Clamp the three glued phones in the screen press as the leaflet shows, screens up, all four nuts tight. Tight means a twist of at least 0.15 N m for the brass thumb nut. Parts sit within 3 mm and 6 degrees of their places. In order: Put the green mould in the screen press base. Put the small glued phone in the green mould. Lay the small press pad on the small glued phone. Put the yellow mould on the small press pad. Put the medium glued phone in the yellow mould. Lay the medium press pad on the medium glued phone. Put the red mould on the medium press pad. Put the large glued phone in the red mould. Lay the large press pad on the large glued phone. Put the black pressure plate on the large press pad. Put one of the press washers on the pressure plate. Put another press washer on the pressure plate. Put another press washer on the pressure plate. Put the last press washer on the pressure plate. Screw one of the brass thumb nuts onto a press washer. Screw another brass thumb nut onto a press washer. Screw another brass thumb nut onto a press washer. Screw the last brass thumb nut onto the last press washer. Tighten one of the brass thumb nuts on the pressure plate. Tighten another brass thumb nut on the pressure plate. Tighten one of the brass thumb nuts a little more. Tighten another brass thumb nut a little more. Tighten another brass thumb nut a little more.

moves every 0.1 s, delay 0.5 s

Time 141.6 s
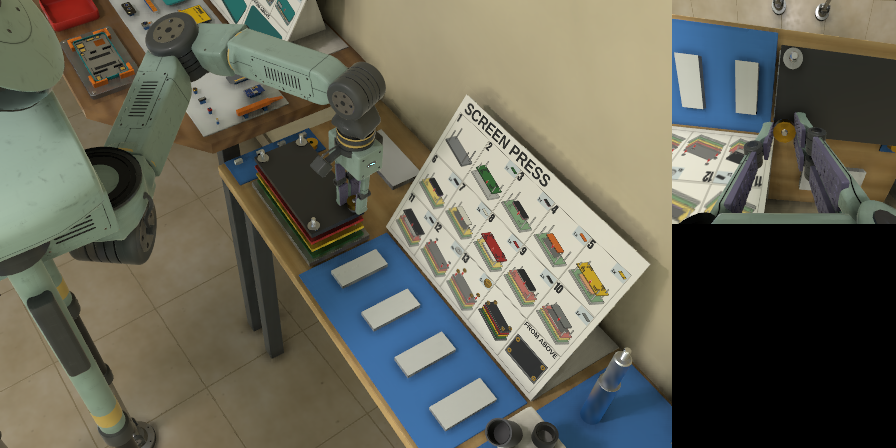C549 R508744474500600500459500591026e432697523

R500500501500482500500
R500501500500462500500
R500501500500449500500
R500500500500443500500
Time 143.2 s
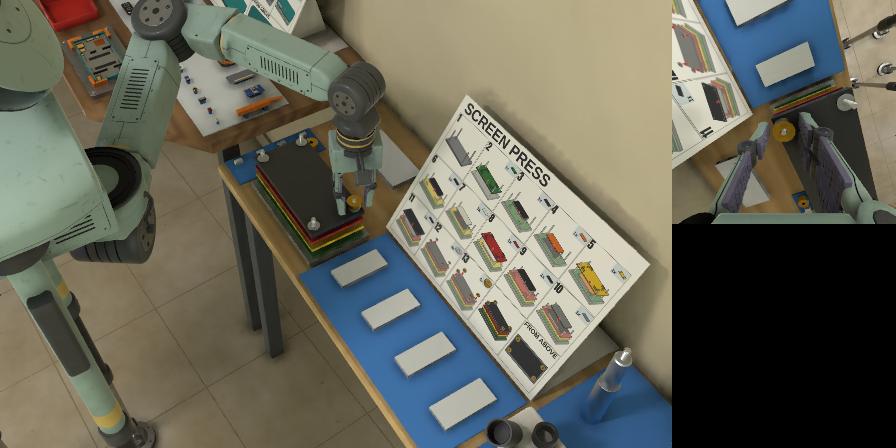C549 R508744475500600500405500469037e429684520

R500500500500443500500e501501500
R500499500500443500500e501501500
R500501499500443500500e502507502
R500500500500442500500e500500500
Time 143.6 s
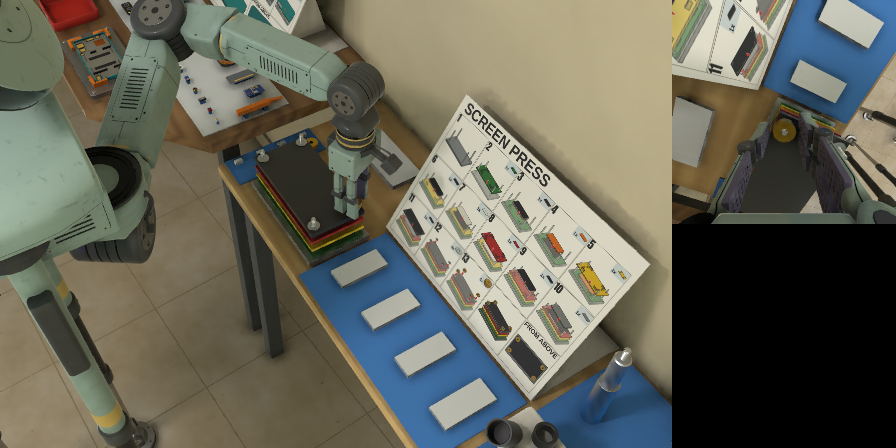C549 R507744475500600500461500408037e429684520

R500500500500443500500e500500500
R500500500500443500500e500499500
R500500500500443500500e500497499
R500500500500442500500e500500500
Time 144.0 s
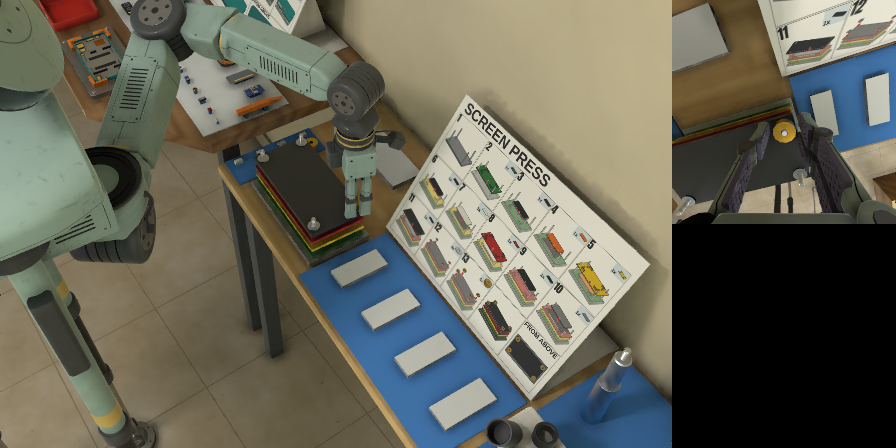C549 R507744475500600500542500409037e429684520

R500500500500442500500
R500500500500443500500e498487495
R500499500500446500500
R500500500500465500500
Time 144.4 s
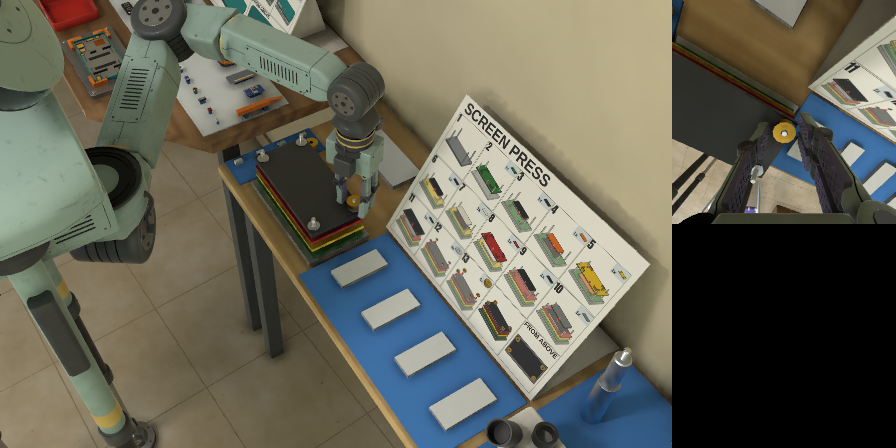C549 R507744475500600500595500469037e429684520

hold
hold
R500500500500500500478
hold
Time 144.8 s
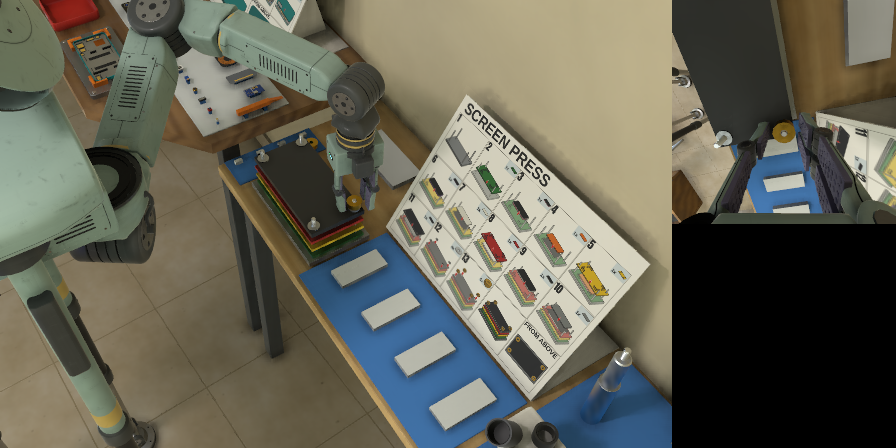C549 R507744475500600500587500549037e428679518

hold
hold
hold
hold
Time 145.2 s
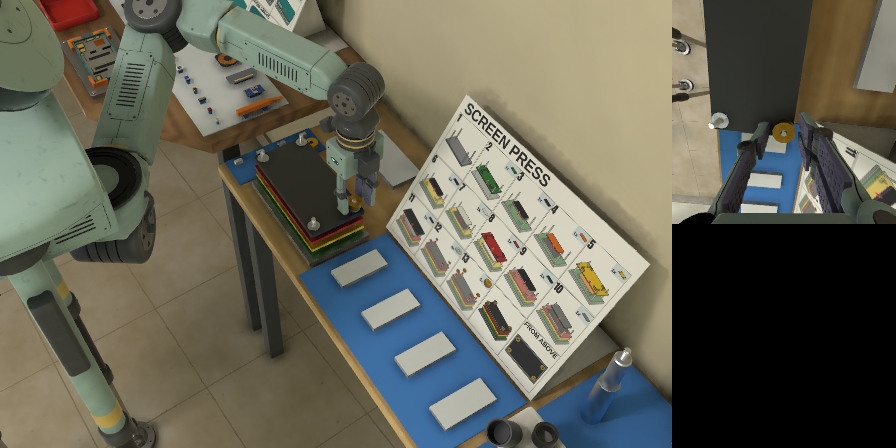C549 R507744475500600500581500559037e428678518

hold
hold
R500500501500523500500
R500500501500547500500
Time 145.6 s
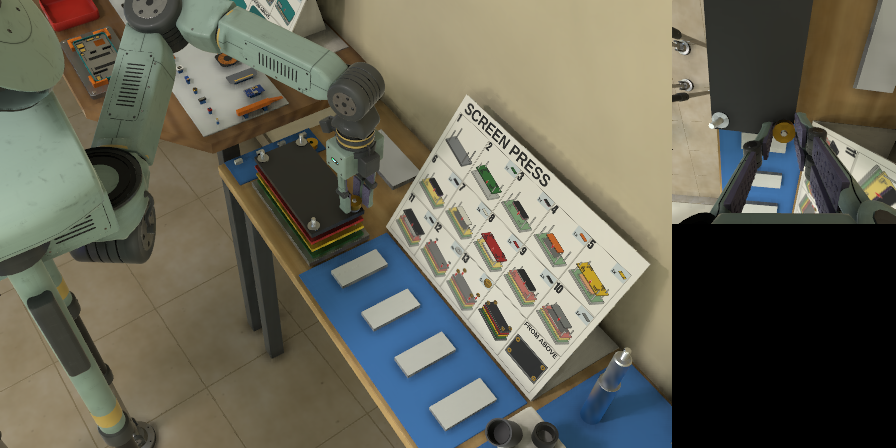C549 R507744475500600500581500559026e428678518

R500500500500557500500
R500500500500557500500e505524508
R500500500500557500500
R500500500500558500500
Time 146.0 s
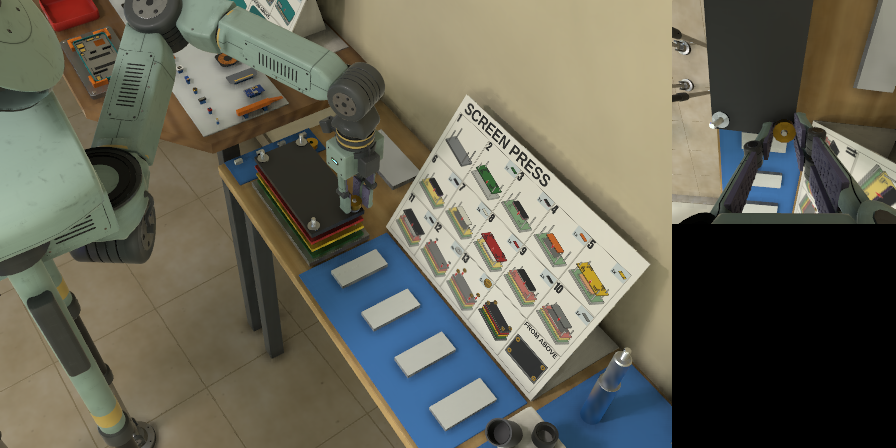C549 R507744475500600500587500549026e428679518

R500500500500557500500
R500500500500557500500
R500500500500558500500
R500500500500558500500
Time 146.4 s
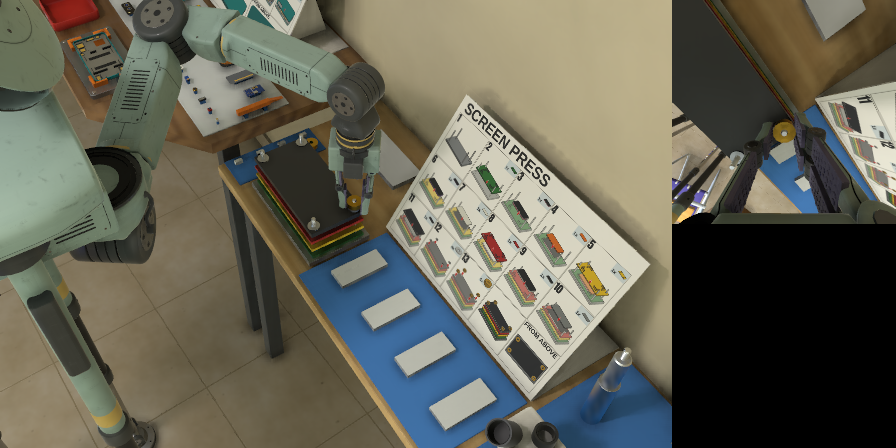C549 R507744475500600500595500468026e430688521

R500500500500557500500e501502500
R500500500500557500500
R500500500500558500500e502504500
R500500500500558500500e501498499
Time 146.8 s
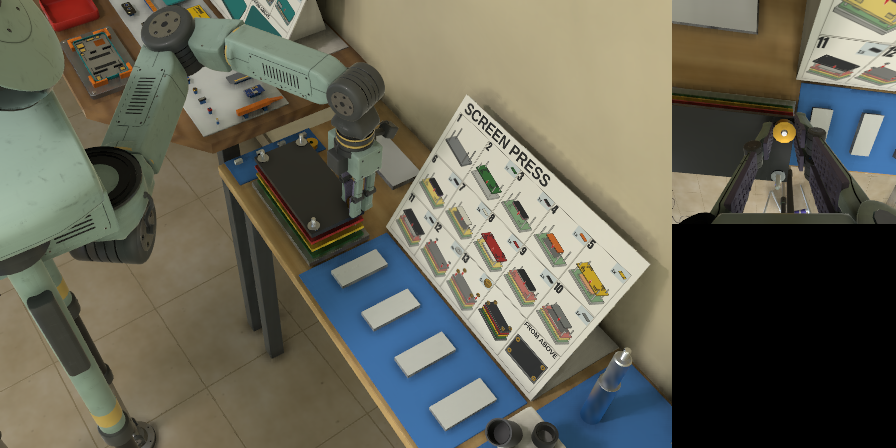C549 R507744475500600500540500408026e432695523

R500500500500558500500
R499500500500558500500e501503500
R499500500500558500500e499496499
R499500500500557500500
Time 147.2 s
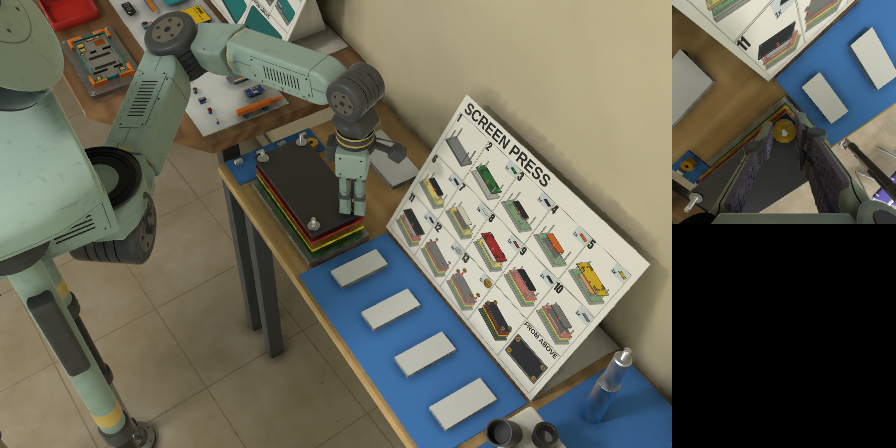C549 R508744475500600500459500409026e432698523

R499500500501558500500e500499500
R499500500501558500500e498496500
R499500500500557500500
R499500501500557501500e500500500
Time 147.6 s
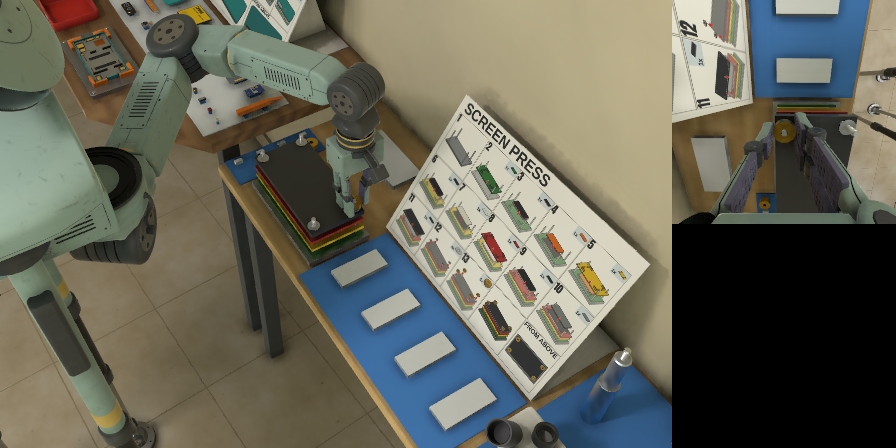C549 R508744475500600500405500469026e432697523

R499500501500557501500e498496500
R500500500500557500500
R500500501500558500500e500500500
R500500501500556500500e498496500
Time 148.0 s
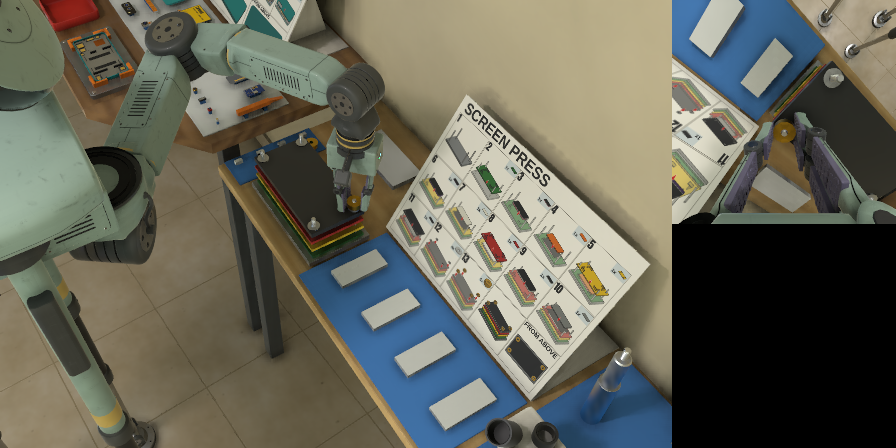C549 R508744475500600500414500551026e432698523

R500500501501545500500
R500500501501533500515
R500500501500518500511
hold
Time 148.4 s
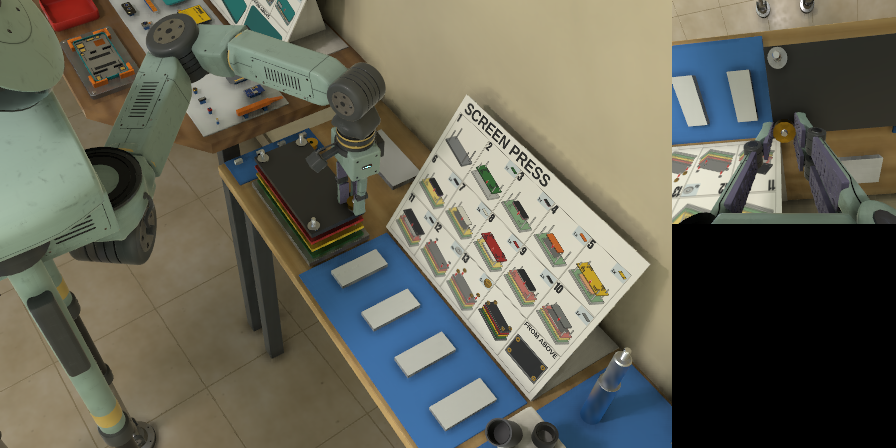C549 R508744474500600500480500598026e433698523

hold
hold
hold
R500492500
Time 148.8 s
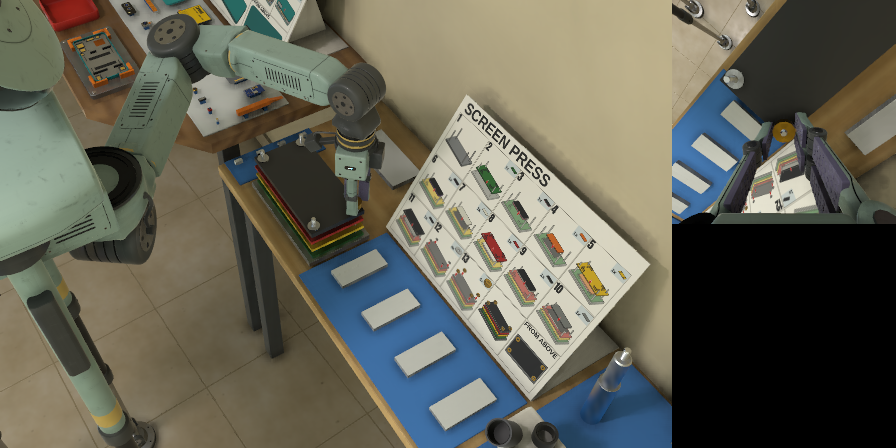C549 R507744475500600500528500596030e433698523

R498482501500498500500
R493470507500492500500
R487462514500484500505
R478462523500474500500
R473469529500467500500
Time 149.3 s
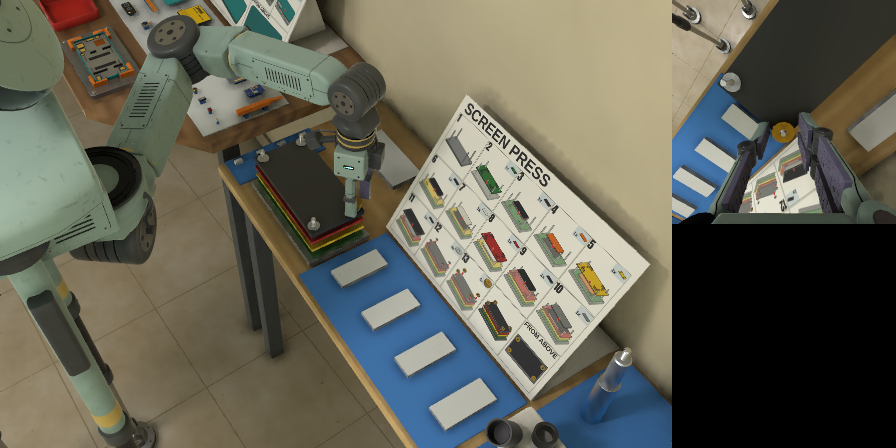C549 R507743475500600500530500595037e433698523

R469478534500461500500
R468485536500458500497e452483494
R466494537500457501500
R465501538500456501500
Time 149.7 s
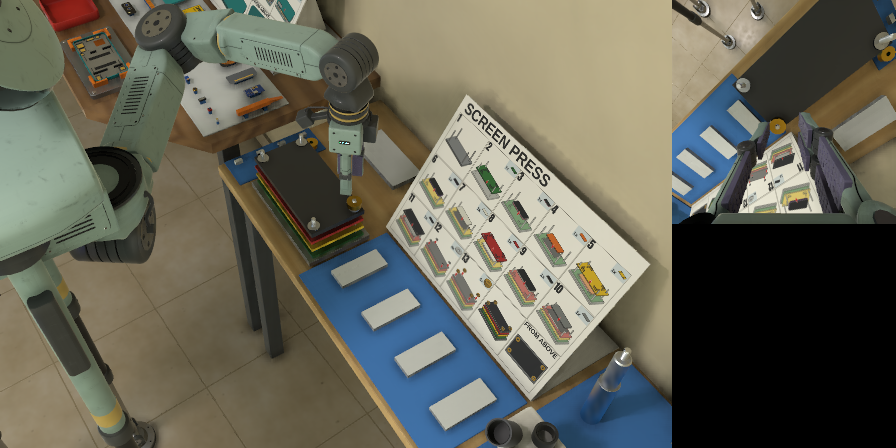C549 R502729480500600500508500600041e426691523

R465509537500457501500
R466514536500458500500
R468522534500460500500
R471530531500464500500e466504489
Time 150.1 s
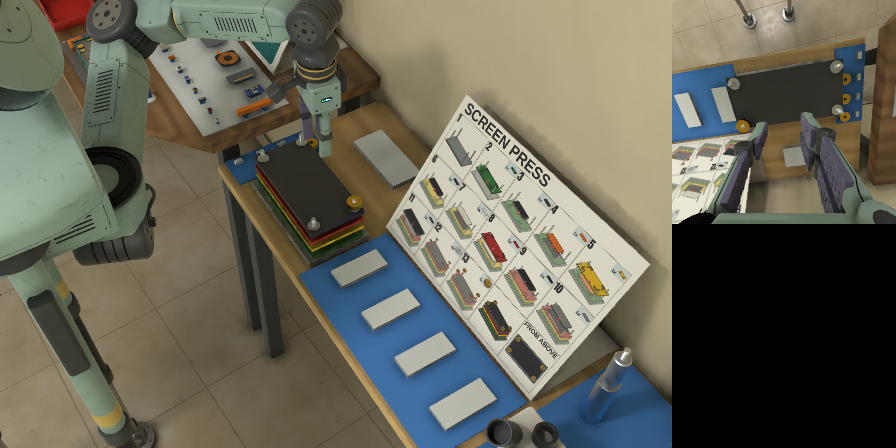C549 R489722496501600500451500587039e405685521

R476537526500469501500
R480542522501475501500
R486546515501482500500
R491545510500488500500
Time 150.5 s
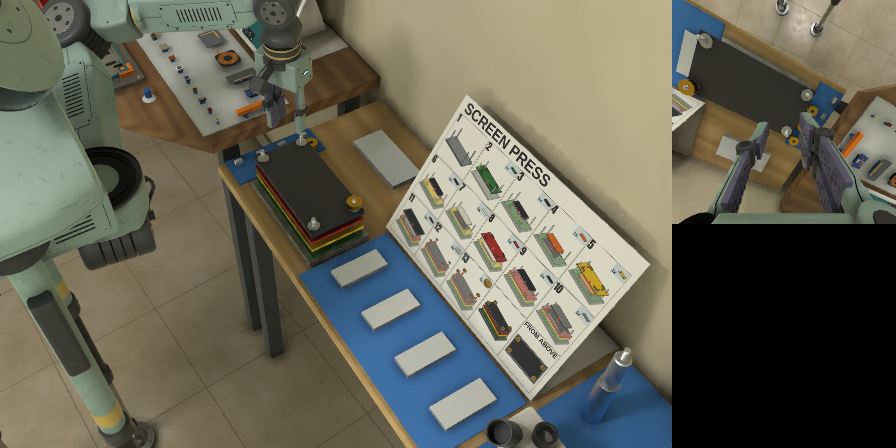C549 R477726509501600500413501548039e391685519

R495535505500494500500
R498523502
R500511500
R500504500
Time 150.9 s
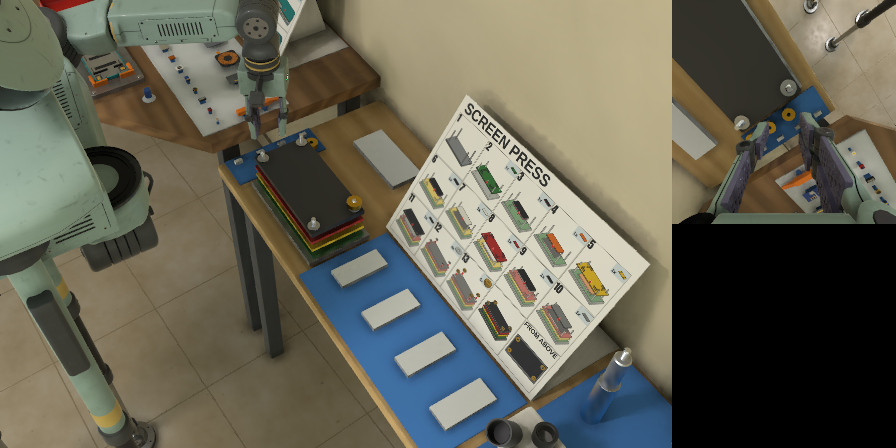C549 R467745521500600500400500506039e377690515

hold
R500500500
hold
hold
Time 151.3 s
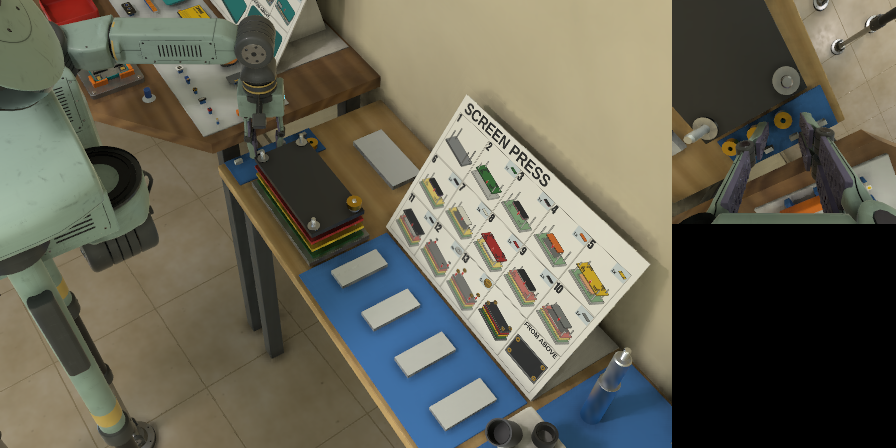C549 R466756522500600500400500501039e375695516

R501505500
R502510500
R502515499
R501517499
R500515500
R500510501
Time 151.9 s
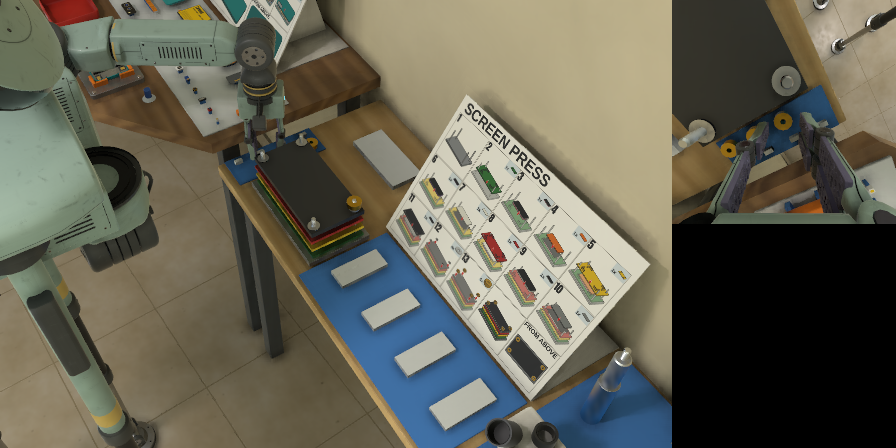C549 R466757522500600500400500501039e376696516

R500504500
R500501500
hold
R500500500500500500476
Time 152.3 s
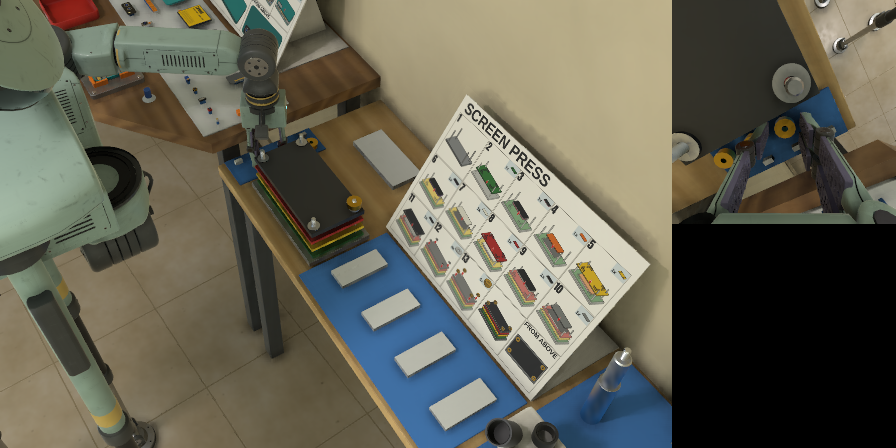C549 R466763522500600500400500501039e376699517

hold
hold
hold
hold
hold
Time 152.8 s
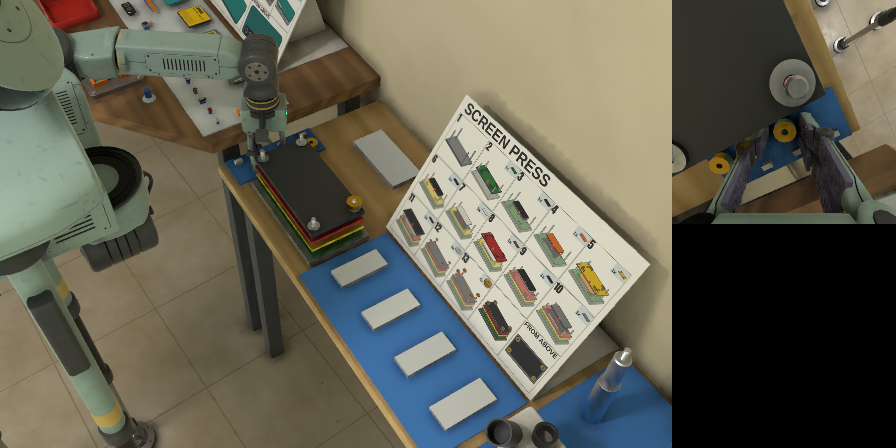C549 R466765522500600500400500501039e376699517

hold
hold
hold
hold
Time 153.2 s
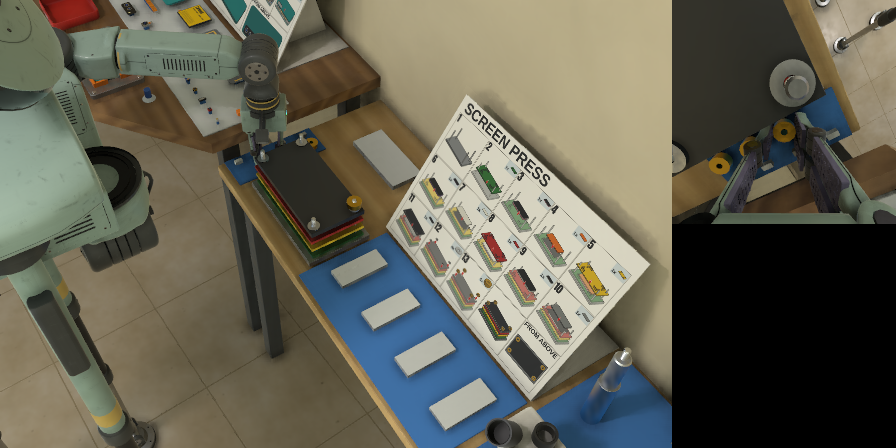C549 R466765522500600500400500501026e376699517

R500491500500499500500
R500480500500496500500
R499464499500487500500
R499452497500475500500
R500452495500462500500
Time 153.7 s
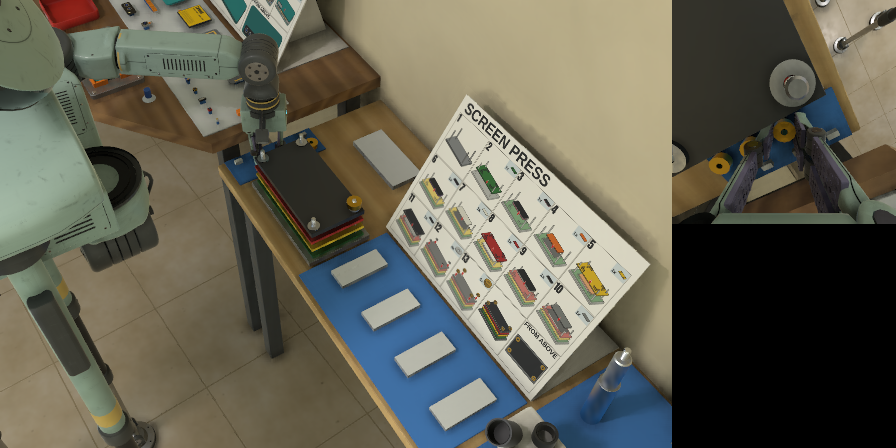C549 R466765522500600500400500501025e376699517

R500459494500452500500
R500468493500448500500e501481493
R500474492499447500500e500488495
R500480493499446500500e501494498
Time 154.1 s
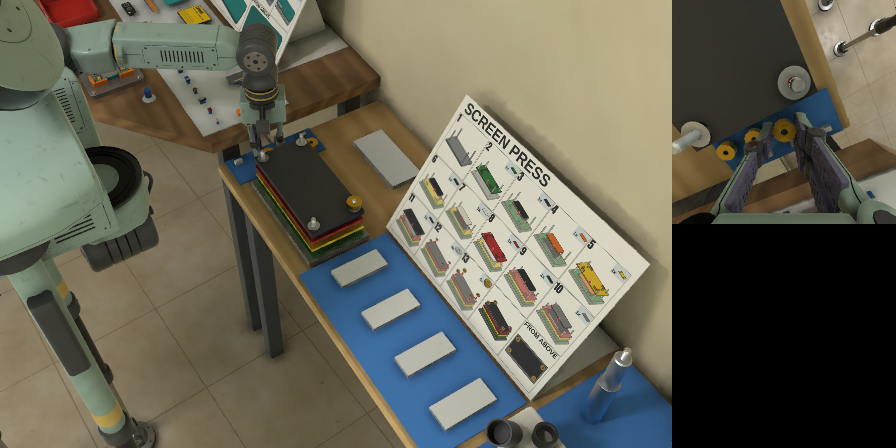C549 R466754522500600500401500487025e376691515

R500482494500446500500e501497499
R500485494500446500500e501495498
R500487494500446500500e500493497
R500490494500447500500e500491496
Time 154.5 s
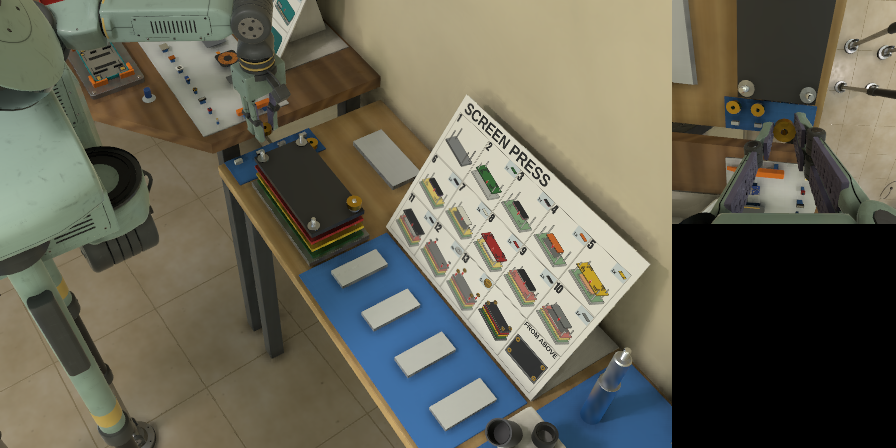C549 R466737519500600500431501427025e376682512

R500492493500446500500e500498499
R499493493499446500500e500504502
R499494494499446500500e500500500
R499495494500446500500e500499500
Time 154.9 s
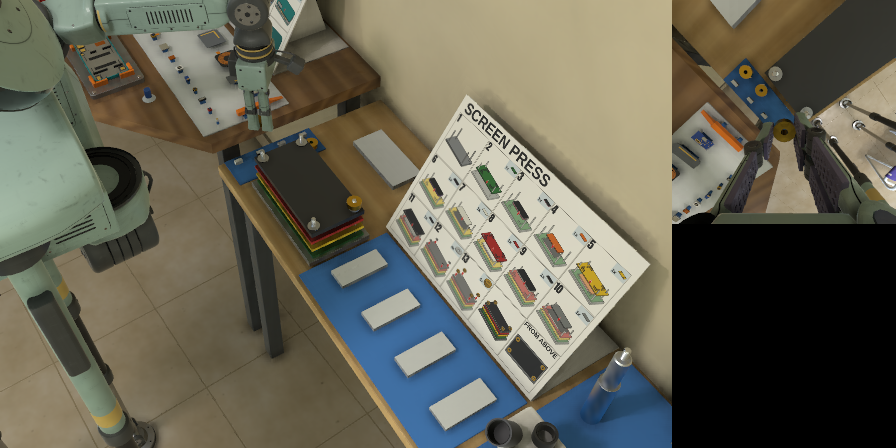C549 R466730516500600500503500400025e376679511

R500496493500446500500e501502501
R500498493500447500500e500500500
R500499494500447500500e501500500
R500500494500446500500e500497499
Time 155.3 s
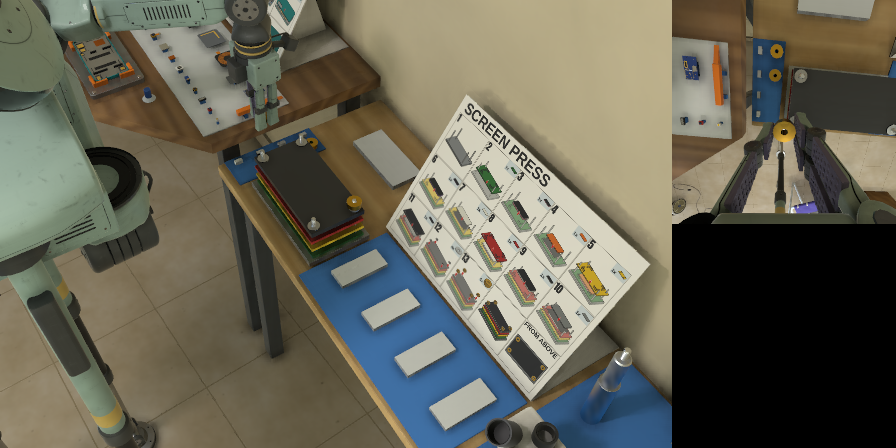C549 R465727513500600500571500430025e376679510

R500502493499447500500e499499499
R499504493499448500500e500503501
R499506494500452500500e499503501
R500509496500466500500e499499499
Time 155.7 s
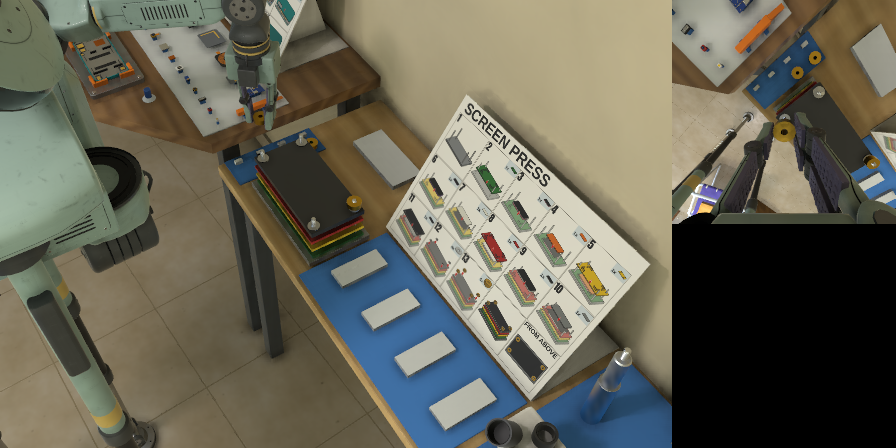C549 R465725511500600500600500501025e376679510

R500511498500482500500
R500508499500493500500
hold
R500500500500499500500
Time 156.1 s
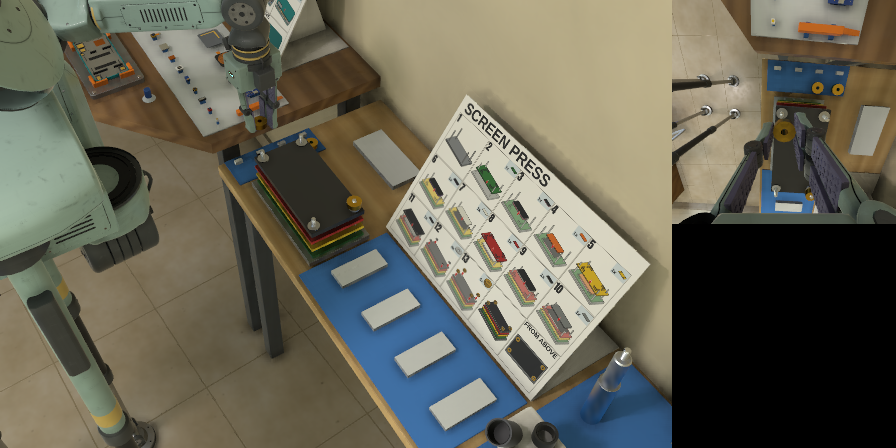C549 R465726508500600500572500569025e375679510

hold
hold
hold
hold
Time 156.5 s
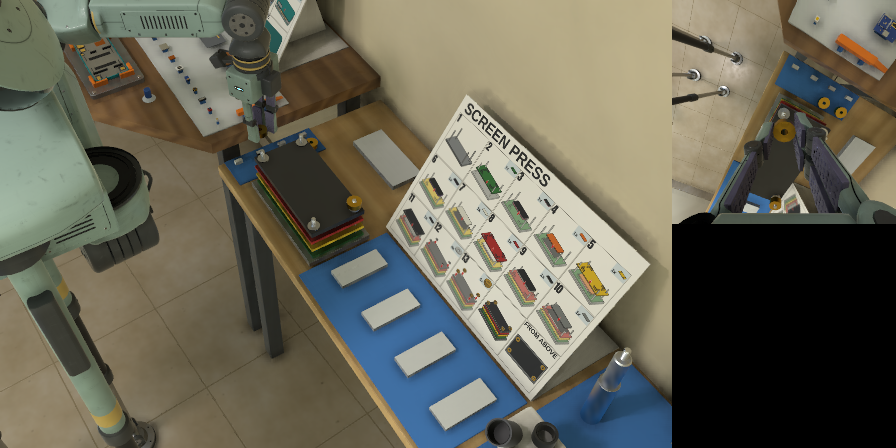C549 R465730507500600500553500585025e375678510

R500508500
R500517500
R500522500
R500520500
R500514500
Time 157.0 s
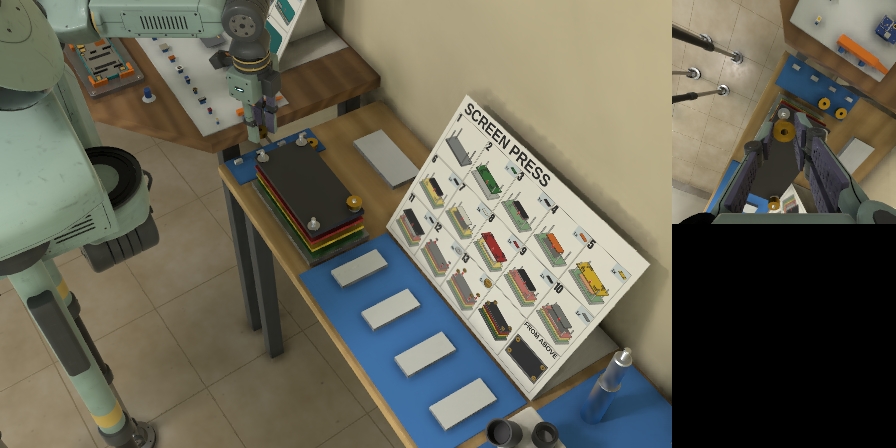C549 R465730507500600500552500585025e375678510

R500508500
R500505500
R500505500
hold
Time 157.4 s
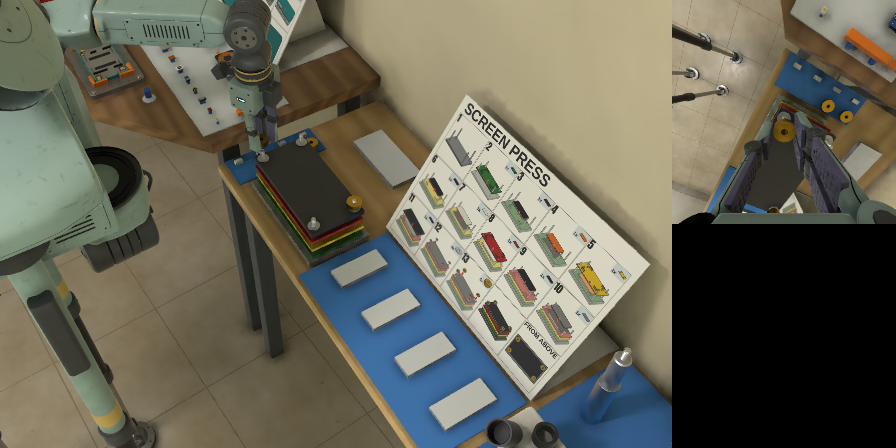C549 R465738507500600500552500585025e375681511

hold
hold
R500503500
R500506500500501500500
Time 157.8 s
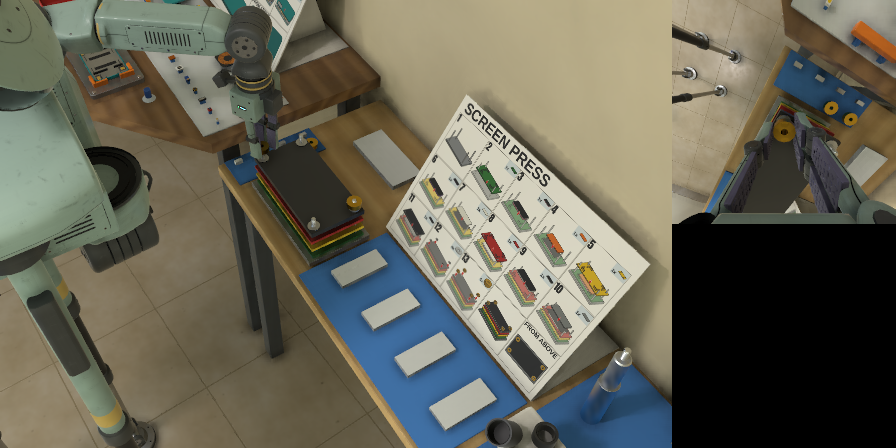C549 R465741507500600500552500585025e375682511

R500507500500508500500
R500505500500517500500
R500503500500534500500e501520508
R500502501500549500500
R500502501500556500500
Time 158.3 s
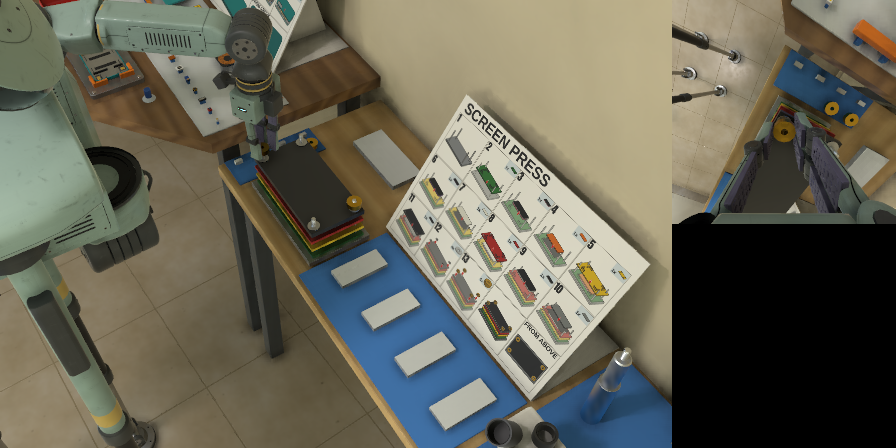C549 R465742507500600500552500585025e375683512

R500502500500559500500
R500502501500558500500
R500502501500557500500e501510503
R500502501500559500500e501507502
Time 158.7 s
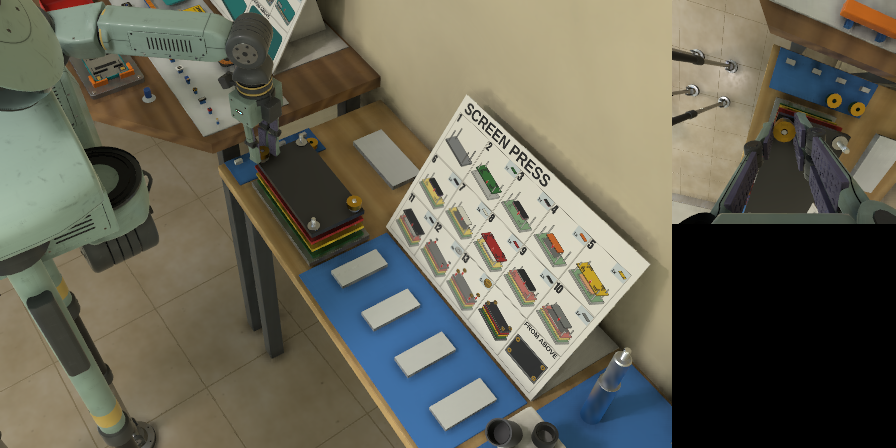C549 R465743507500600500578500562025e375689514

R501502500500558500500e500499500
R500502500500559500500e500501500
R500502500500559500500e501504501
R500502500500557500500e500501500
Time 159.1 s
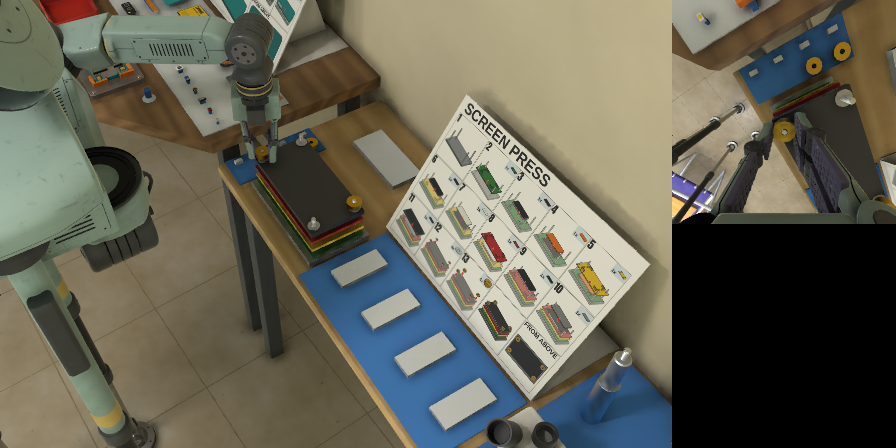C549 R465743507500600500599500484025e376696517

R500502500500559500500e500504501
R501501500500557500500e500496499
R501501500500558500500
R501501500500559500500e500499500
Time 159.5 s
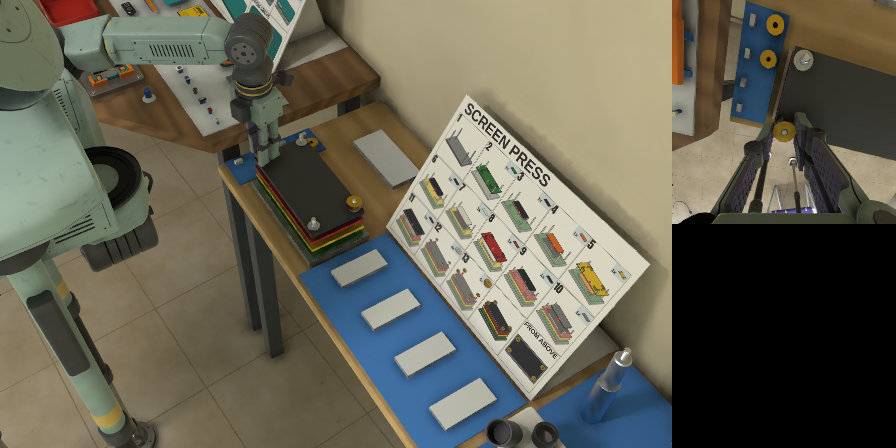C549 R465743507500600500554500416025e376697517

R500501500500558500500e501500500
R500501500500558500500e500501500
R500501500500557500500e501500500
R500501499500558500500e500500500
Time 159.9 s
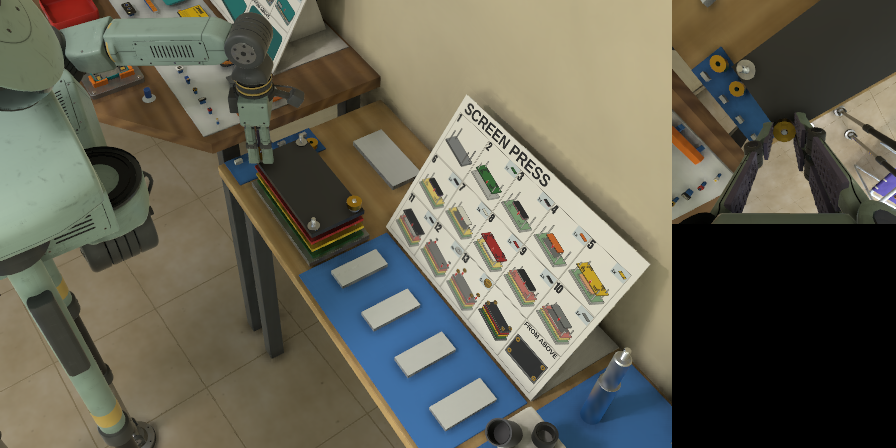C549 R465743507500600500474500403025e376697517

R500501499500557500500e498494498
R500501499500557500500
R500501500500559500500e499497499
R500501500500558500500
